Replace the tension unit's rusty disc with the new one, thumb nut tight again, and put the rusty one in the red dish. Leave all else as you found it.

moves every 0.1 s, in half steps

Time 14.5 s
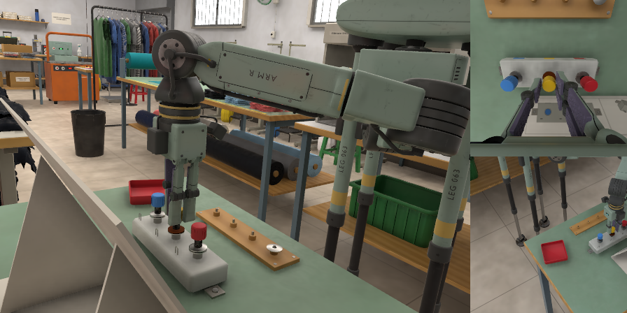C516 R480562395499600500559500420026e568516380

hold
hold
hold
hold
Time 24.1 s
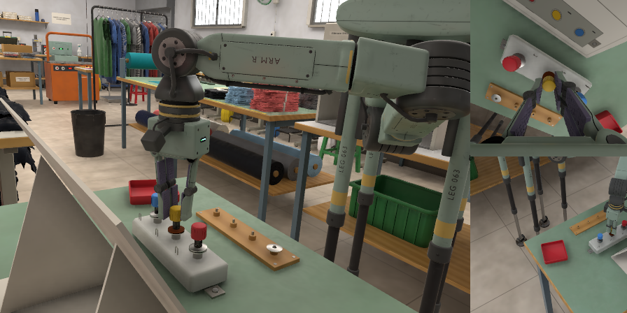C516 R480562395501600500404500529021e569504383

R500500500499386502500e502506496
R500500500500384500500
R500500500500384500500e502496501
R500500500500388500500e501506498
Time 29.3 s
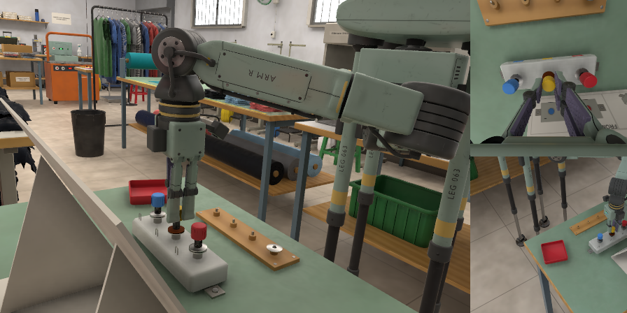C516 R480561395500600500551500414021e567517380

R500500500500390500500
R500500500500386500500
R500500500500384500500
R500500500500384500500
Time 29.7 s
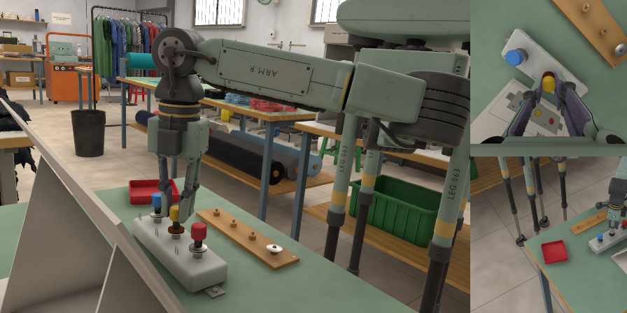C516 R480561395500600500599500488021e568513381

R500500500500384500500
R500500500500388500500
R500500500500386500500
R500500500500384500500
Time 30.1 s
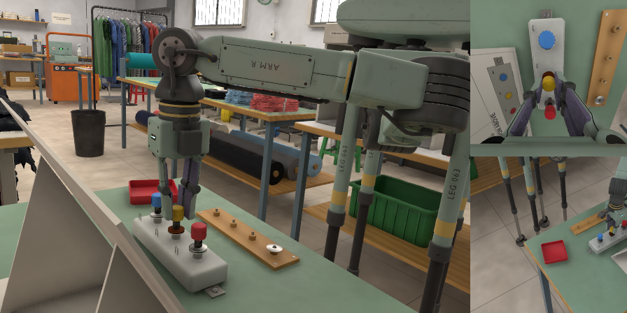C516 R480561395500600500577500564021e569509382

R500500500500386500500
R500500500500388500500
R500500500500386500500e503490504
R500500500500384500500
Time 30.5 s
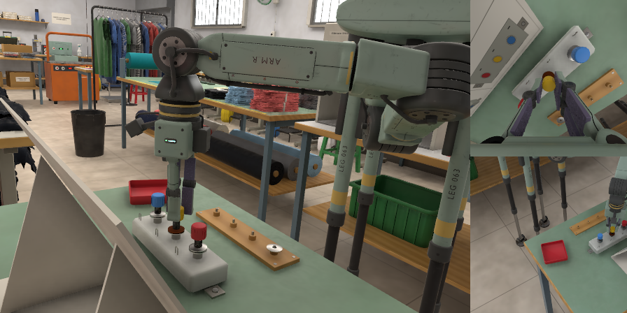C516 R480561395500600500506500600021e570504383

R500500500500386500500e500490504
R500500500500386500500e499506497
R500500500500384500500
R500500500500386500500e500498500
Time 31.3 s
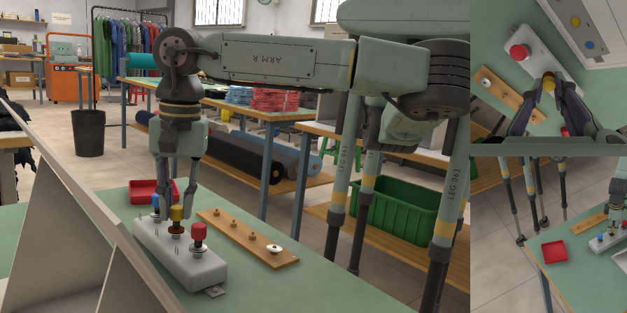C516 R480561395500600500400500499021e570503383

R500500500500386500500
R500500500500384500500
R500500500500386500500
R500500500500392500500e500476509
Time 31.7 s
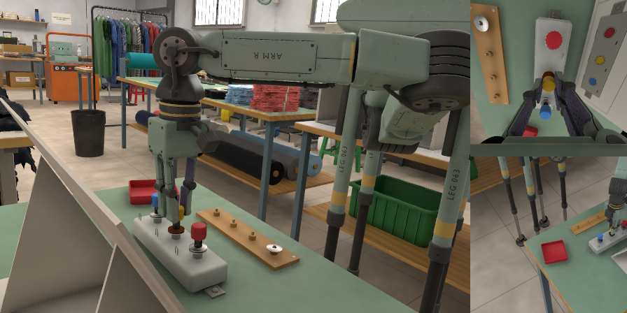C516 R480561395500600500426500433021e570501384

R500500500500430500500
hold
hold
hold
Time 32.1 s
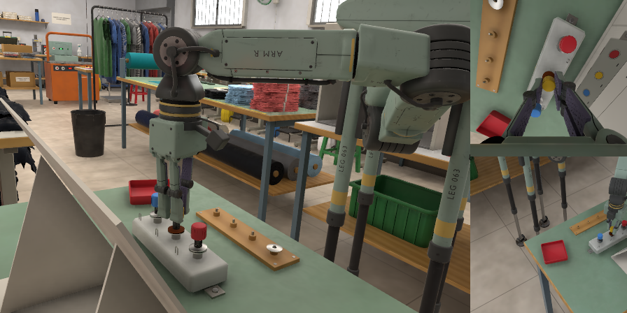C516 R480561395500600500450500414021e570499385

R500500500500500500510
R500500500500500500507
hold
hold
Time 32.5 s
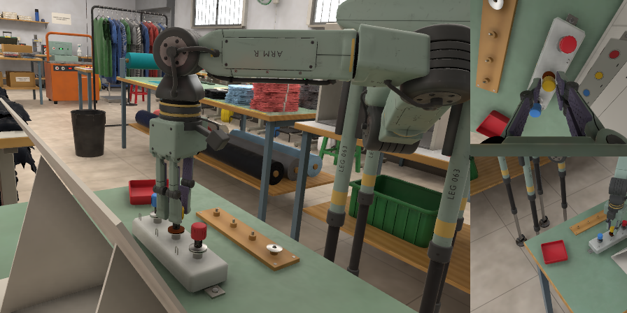C516 R480561395500600500450500414028e570499385

R500500500500524500500
R500500500500568500500
R500500500500600500500
R501500498500612500500
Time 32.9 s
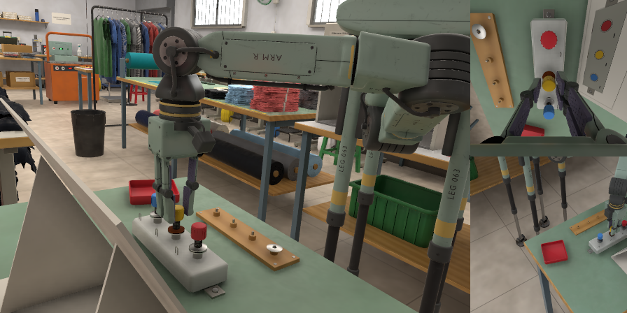C516 R480561395500600500414500449028e570502384

R500500500500614500500
R500502500498614499500
R500502500498614499500
R500500500500616500500
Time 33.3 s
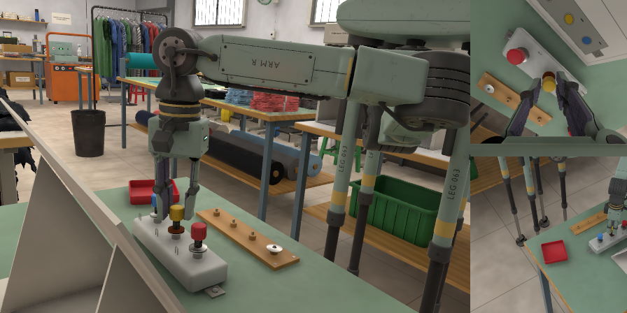C516 R480561395500600500402500520028e569507382

R500500500500614500500
R500500500500616500500e494530493
R500500500500616500500
R498500499500614500500
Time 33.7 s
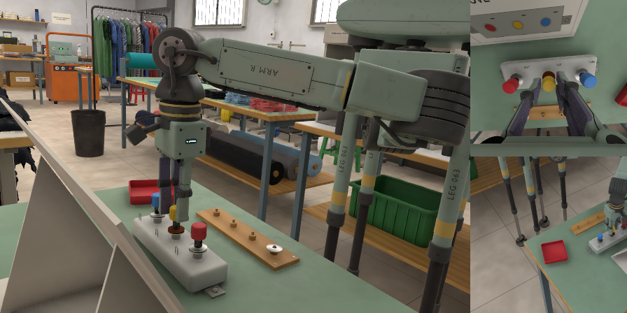C516 R480561395500600500448500585028e569513381

R498500499500614500500
R500500500500612500500
R500502500500616500500
R500500500500616500500
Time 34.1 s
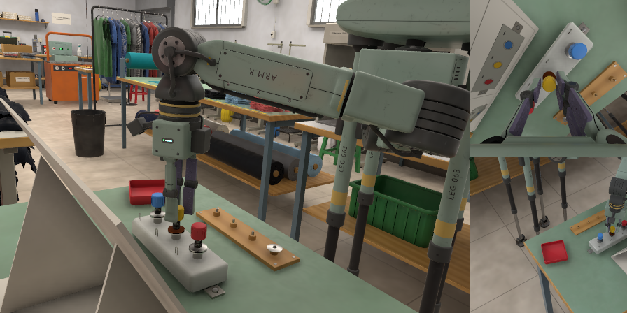C516 R480561395500600500537500593028e568516380

R499500502500614500500e499492502
R500500500500614500500
R500500500500616500500
R500500500500614500500
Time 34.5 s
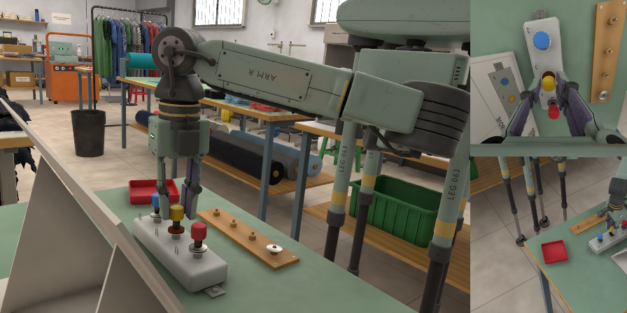C516 R480561395500600500593500538028e568517380

R499500502500614500500e500500500
R500500500500616500500e505482503
R500500500500614500500
R500500500500616500500
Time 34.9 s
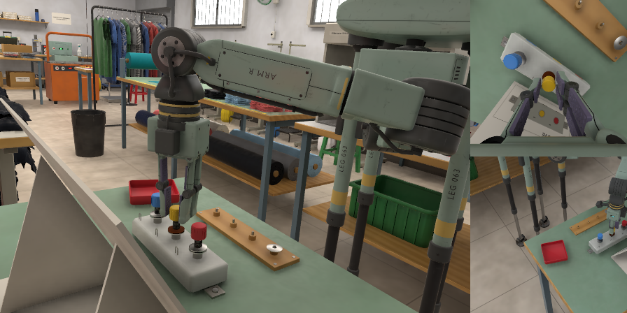C516 R480561395500600500594500467028e568515380

R500500500500614500500
R500500500500616500500e502496501
R500500500500590500500e505482503
R500500500500548500500
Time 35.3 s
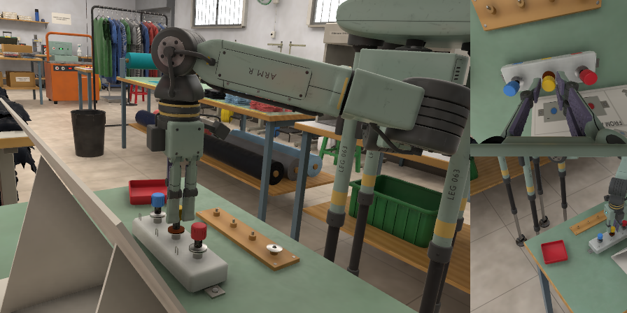C516 R480561395500600500542500409028e568515380

hold
R500500500
R500498500500500500487
hold
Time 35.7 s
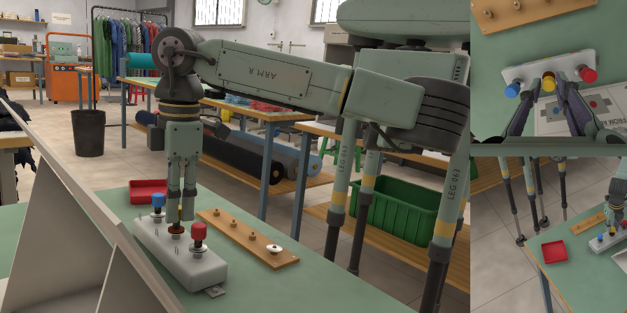C516 R480561395500600500540500408027e568515380

R500500500
hold
hold
hold
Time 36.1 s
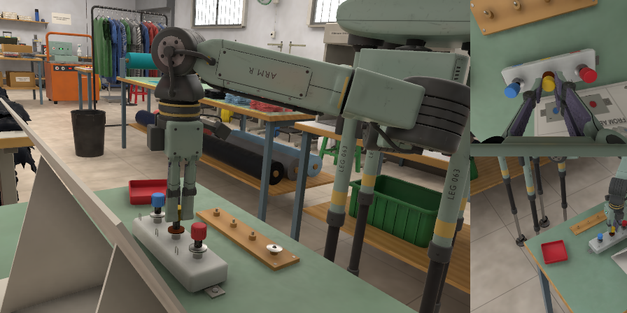C516 R480561395500600500540500408021e568515380

R500500500500476500500
R500500500500432500500
R500500500500398500500
R500500500500386500500
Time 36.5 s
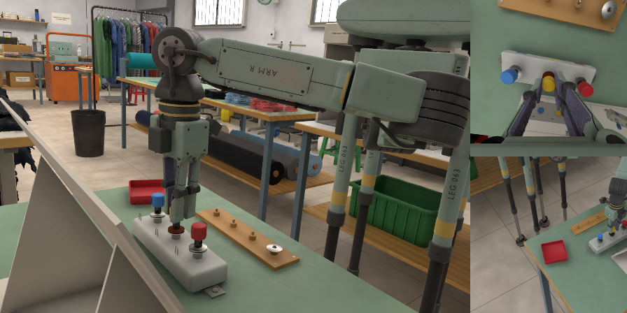C516 R480561395500600500580500440021e568513381

R500500500500384500500
R500500500500384500500
R500500500500386500500
R500500500500386500500
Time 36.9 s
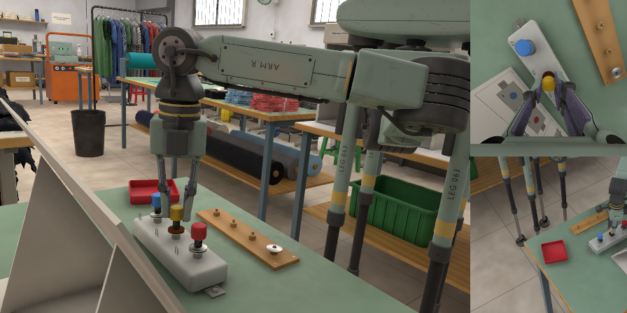C516 R480561395500600500600500508021e569509382

R500500500500386500500
R500500500500386500500
R500500500500388500500e501480507
R500500500500386500500e499496502
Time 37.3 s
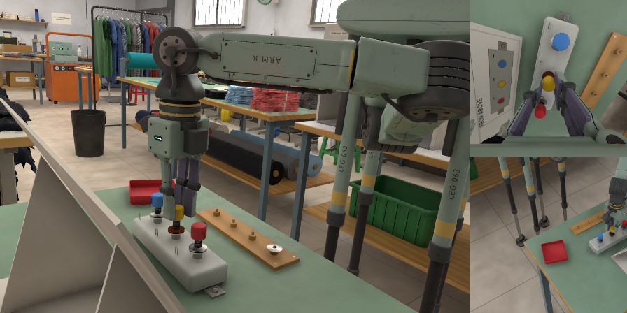C516 R480561395500600500563500578021e570504383

R500500500500384500500
R500500500500384500500e499506497
R500500500500386500500e499508497
R500500500500386500500
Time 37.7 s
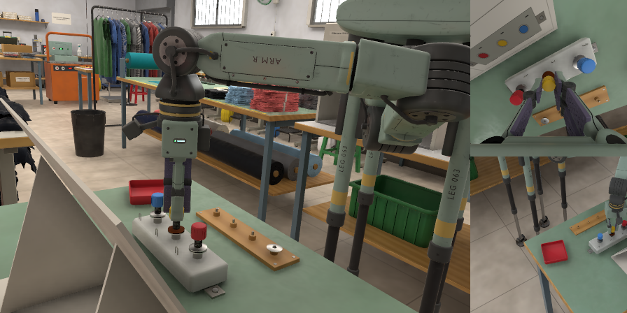C516 R480561395500600500475500597021e570505383

R500500500500386500500e500500500
R500500500500386500500e498502499
R500500500500384500500e499496502
R500500500500386500500e496506498
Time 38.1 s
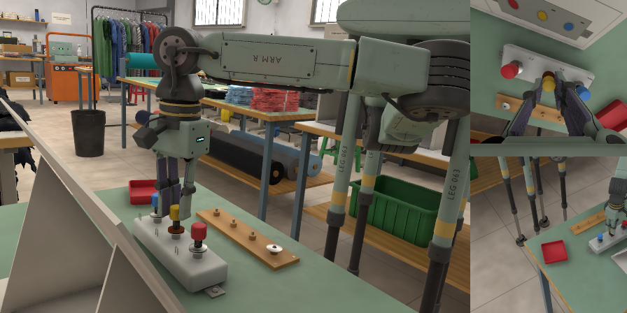C516 R480561395500600500412500547021e570504383

R500500500500384500500
R500500500500386500500e501492503
R500500500500384500500e498504499
R500500500500386500500
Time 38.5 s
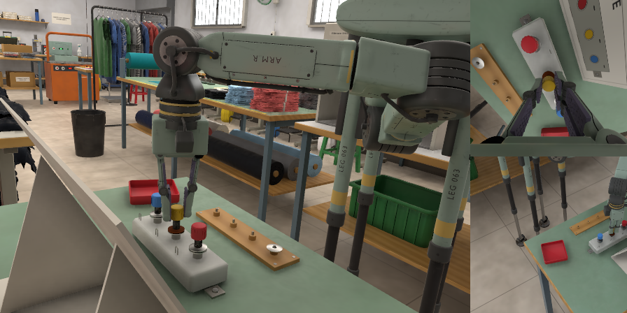C516 R480561395500600500405500469021e570504383

R500500500500386500500
R500500500500384500500e500476509
R500500500500408500500
R500500500500454500500
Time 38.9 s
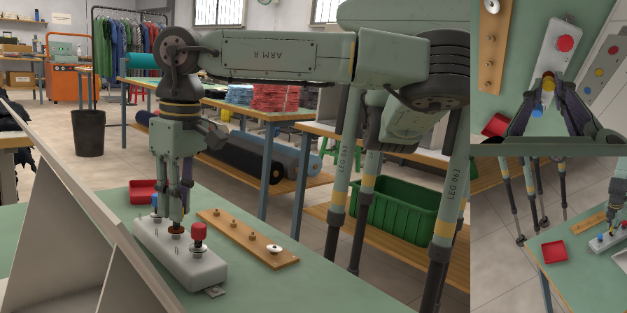C516 R480561395500600500448500415021e570500384

R500500500500486500500
hold
hold
R500500500500500500510
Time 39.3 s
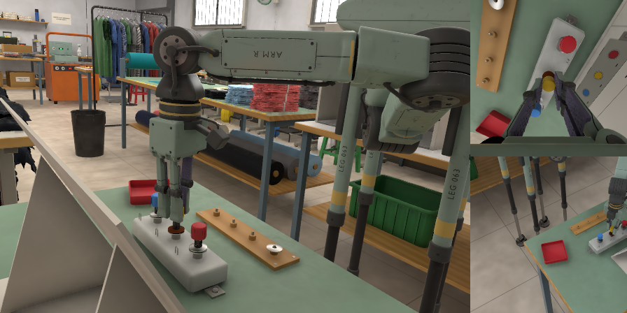C516 R480561395500600500450500413021e570500385

R500500500500500500507
hold
hold
R500500500500526500500
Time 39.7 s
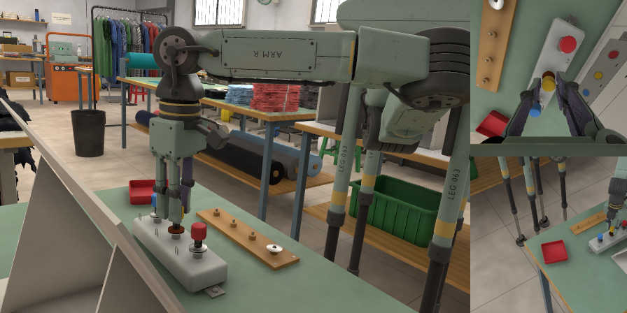C516 R480561395500600500450500413028e570500385

R500500500500568500500
R500500500500602500500
R500500500500612500500
R500500500500614500500
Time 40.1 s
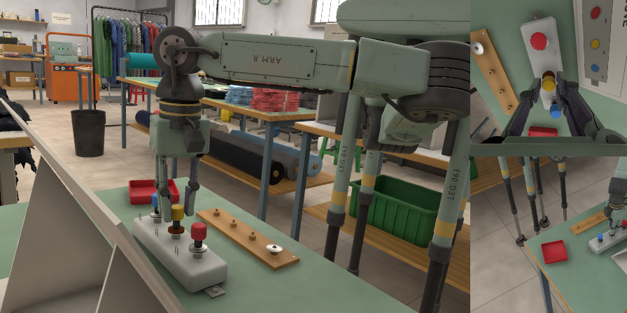C516 R480561395500600500405500468028e570504383

R500502500500614500500
R501502498498616499500
R500500500498614499500
R500498500500616500500e494528493
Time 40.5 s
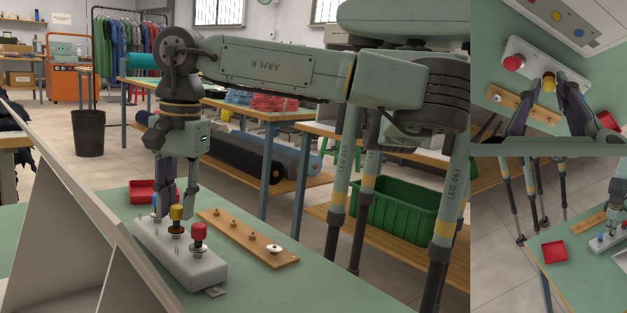C516 R480561395500600500412500548028e569509382

R500500500500616500500
R500502500500614500500
R500500500500614500500
R500500500500614500500
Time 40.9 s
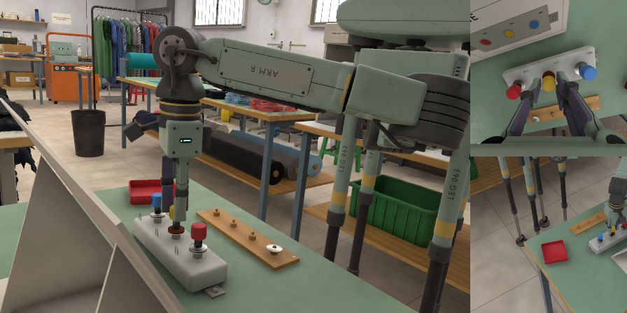C516 R480561395500600500475500597028e568514380

R498500499500612500500
R497500501498614499500
R500500500498616499500e497498501
R500502500500616500500e499492502
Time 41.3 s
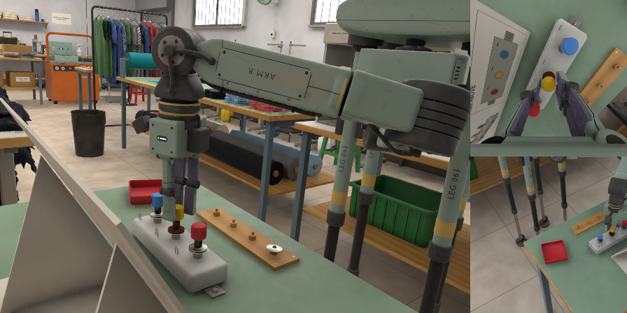C516 R480561395500600500554500584028e568516380

R500500500500614500500
R500500500500616500500
R500500500500616500500e498504499
R500500500500614500500e501486503
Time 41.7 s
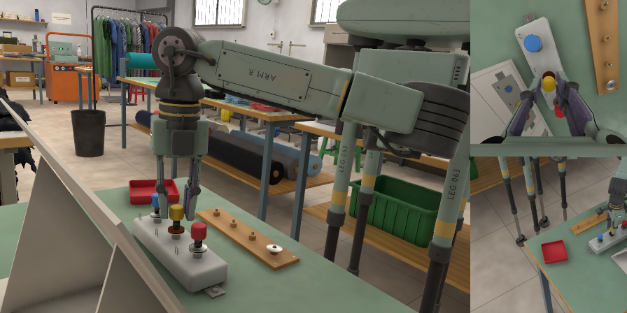C516 R480561395500600500599500517028e568517380

R500500500500616500500
R502500501500614500500
R500500500500612500500
R499500502500614500500e499492502
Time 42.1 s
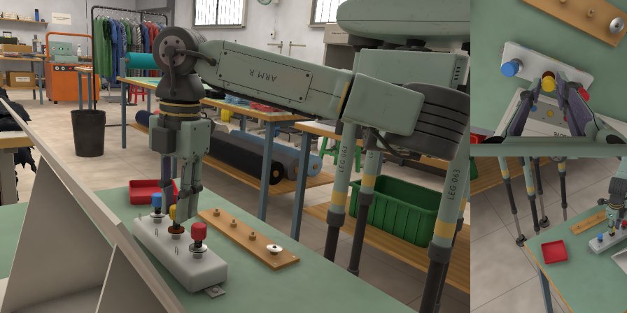C516 R480561395500600500585500448028e568517380

R499500502500612500500
R500500500498588499500e499494502
R500500500500546500500
R500500500
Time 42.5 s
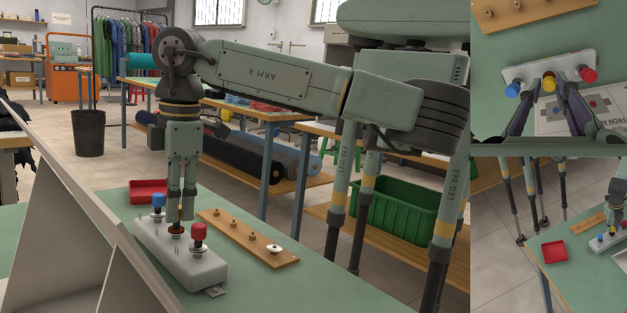C516 R480561395500600500540500408028e568516380

hold
R500500500500500500487
R500500500
hold
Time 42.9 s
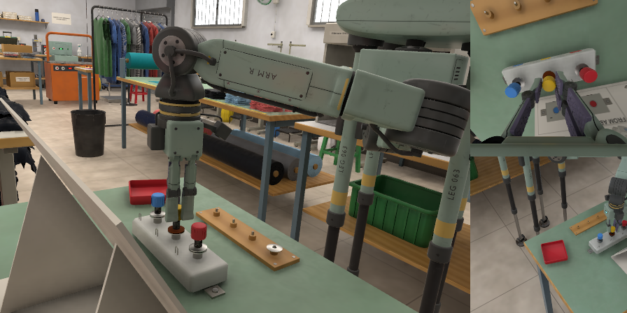C516 R480561395500600500540500408022e568516380

hold
hold
hold
R500500500500476500493
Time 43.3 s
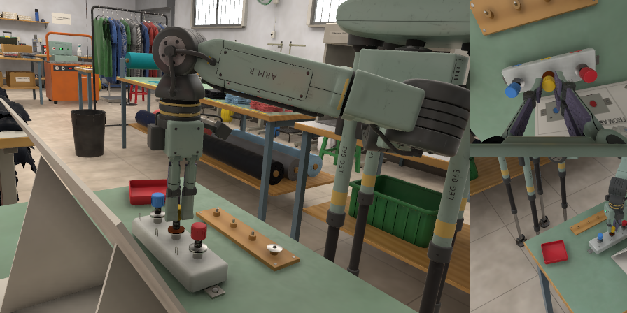C516 R480561395500600500541500409021e568516380

R500500500500432500504
R500500500500400500500
R500500500500390500500
R500498500501386498500
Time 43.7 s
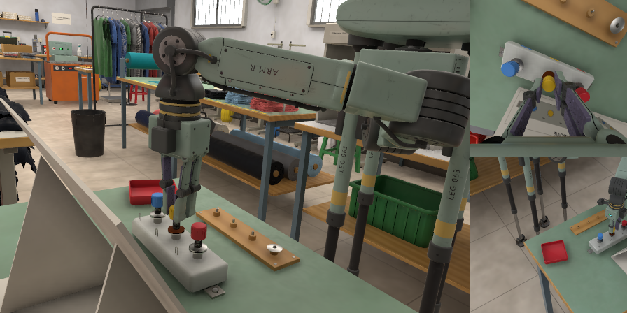C516 R480561395500600500590500456021e568513381

R500498500501386498500
R500498500500386500500
R500498500500388500500
R500498500500386500500
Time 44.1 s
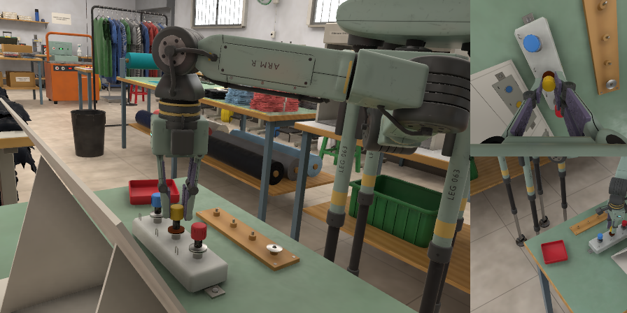C516 R480561395500600500596500527021e569508382

R500498500500388500500
R500498500500386500500
R500498500500388500500e502482505
R500498500500386500500e499494502
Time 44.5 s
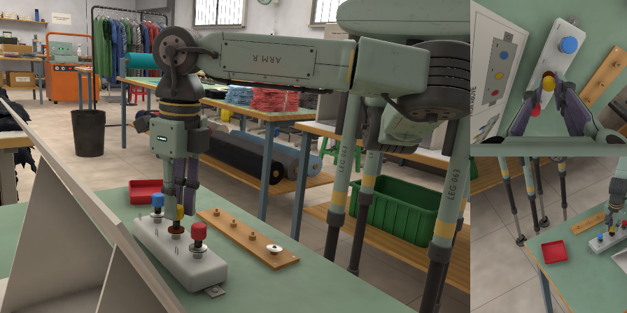C516 R480561395500600500538500592021e570504383

R500496500500384500500
R500496500500386500500e498504499
R500496500500388500500e499508497
R500496500500388500500
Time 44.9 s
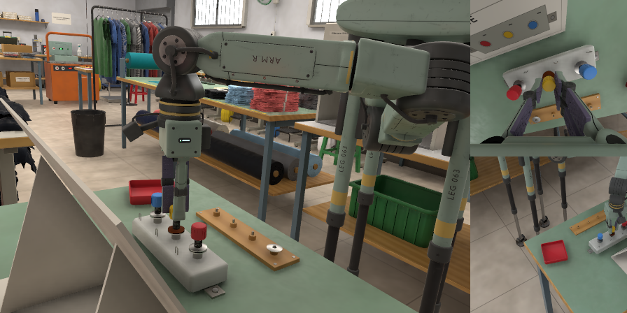C516 R480561395500600500468500595021e570504383

R500496500500386500500e498504499
R500496500500388500500
R500496500500386500500e501492503
R500496500500386500500e498502499
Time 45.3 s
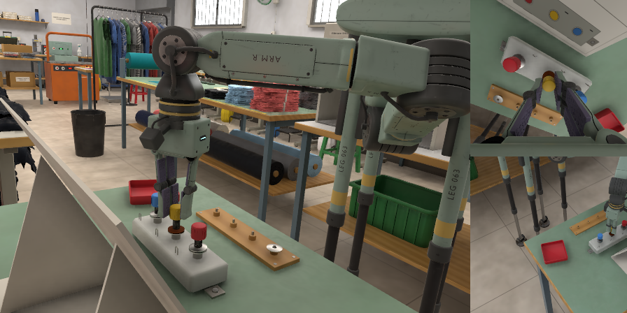C516 R480561395500600500405500532021e570503383

R500496500500388500500
R500496500500402500500e501492503
R500498500500428500500
R500500500500460500500e499506497
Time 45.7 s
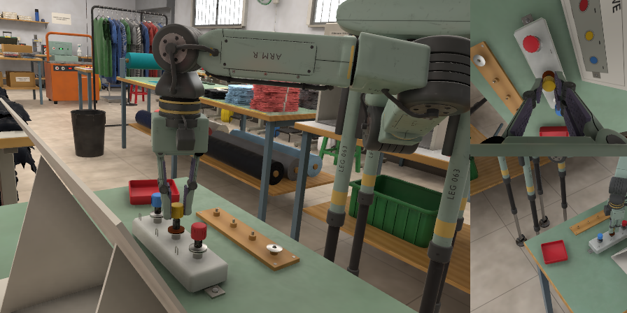C516 R480560395500600500404500472021e570502384

R500500500500482500500
hold
hold
R500492500500500500490
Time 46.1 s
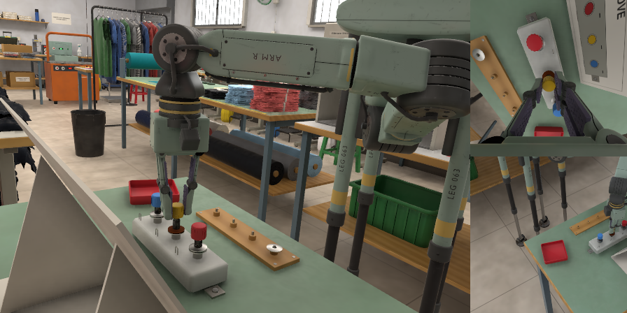C516 R480560395500600500405500467021e570503383

R503484504
R516480518
R532486535e523492498
R549500551e533516487
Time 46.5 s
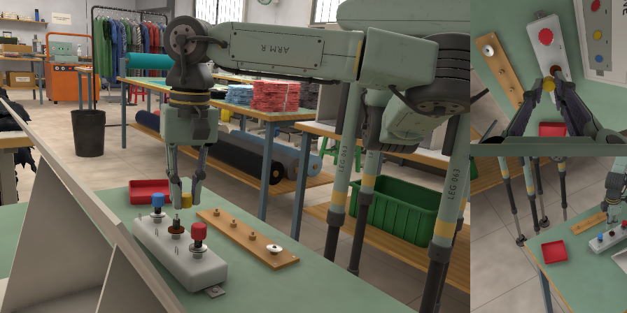C516 R484557400500600500406499467021e572501383

R558514565e534526483
R561524568e535516487
R561528568e535506492
R558534565
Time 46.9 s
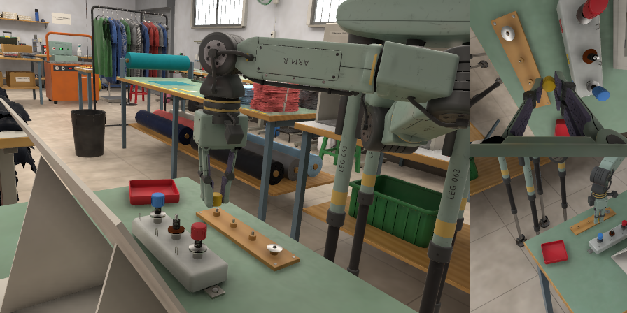C516 R497562414500600500405499467021e580505381

R553538560
R539538545
R527536532
R513526515
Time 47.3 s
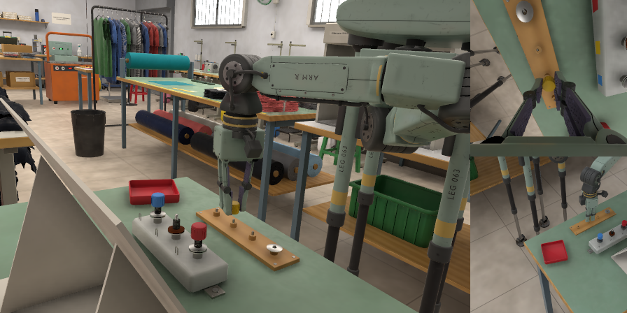C516 R505570423500600500405500467021e584506380

R505516504
R500508500
hold
hold
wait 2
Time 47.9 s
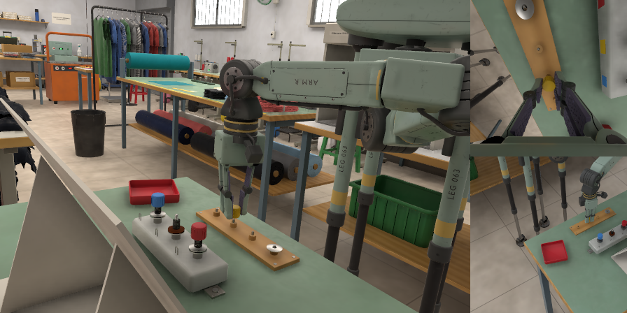C516 R505571423500600500405500467021e584507379

R500504500
R500508500
R500512500
R500514500
